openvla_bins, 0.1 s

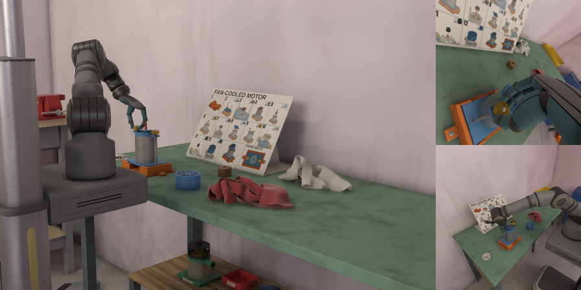R -290 -69 1881, -2 98 21, 94 9 -33, 18, tips 12 23 104, 20 54 105, 6 54 105. Base. Camera 463, 1 -98 -20

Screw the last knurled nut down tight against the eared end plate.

128 128 128 128 128 128 9 128 127 128 128 128 128 128 128 128 128 128 128
